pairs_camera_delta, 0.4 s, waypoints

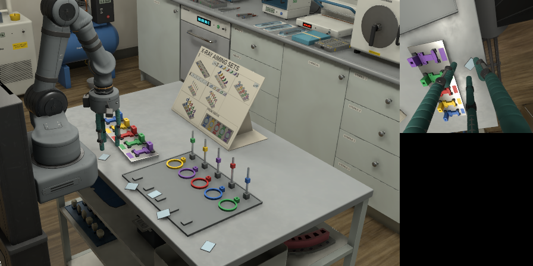R -326 34 1815, -2 88 48, -47 41 -78, 50. Base. Camera 951, 2 -88 -47

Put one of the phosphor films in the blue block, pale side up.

position x=-20 y=+35 z=+11 rotation rx=-0.3 ry=-9.2 rz=-5.1 | base forward=+0 left=+0 turn_left=+0.0
